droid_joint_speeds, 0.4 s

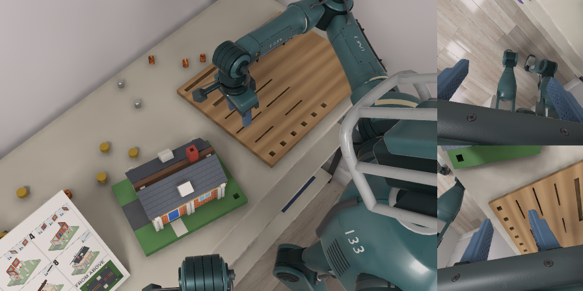R joints 112 64 -100 118 -75 103 9, 365 -293 219, -11 -10 -99, 70 -72 -1, 50. L joints 102 52 -78 123 -72 104 -106, 350 188 261, 0 0 -100, 0 -100 0, 110. Torso joints 369. Base. Camera 295 368 1114, 10 -53 -84, -98 -18 0

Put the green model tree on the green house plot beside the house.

[0.00, 0.98, 0.07, 0.45, -0.21, 0.07, -0.60, 0.54, 0.00, 0.00, 0.00, 0.00, 0.00, 0.00, 0.00, 0.00, 0.000, 0.000, 0.000, 0.000]
